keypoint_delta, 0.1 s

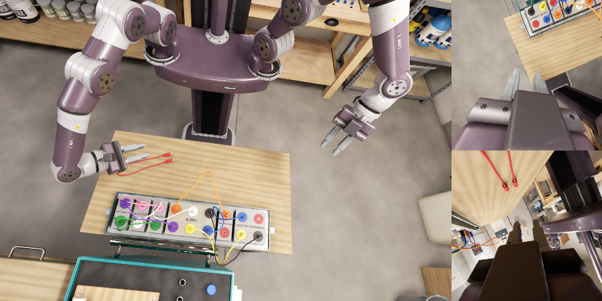R -212 739 323, 76 45 47, -39 -26 88, 26. L 381 577 294, -27 89 -36, -78 1 62, 30. Base. Camera 873, 10 90 42, 99 -11 0

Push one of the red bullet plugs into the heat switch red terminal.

R515539497490504516473524510 L500500500500500500500500500 B500500500
